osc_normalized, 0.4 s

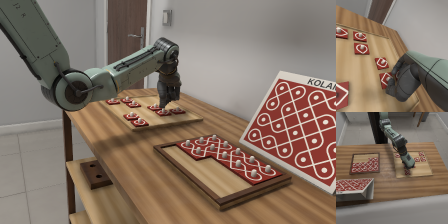R 694 97 33, 0 0 -100, 84 55 0, 6, tips 22 38 129, 24 74 130, 8 52 89, -13 49 80. Base. Camera 13 -619 340, 66 68 -31, 73 -68 7

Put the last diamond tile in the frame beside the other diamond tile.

[0.001, 0.007, -0.058, 0.000, 0.000, 0.000, 0.90, 0.000, 0.000, 0.000, 0.000, 0.000, 0.000, 0.000, 0.000, 0.000, 0.000, 0.000, 0.000, 0.000, 0.000, 0.000]
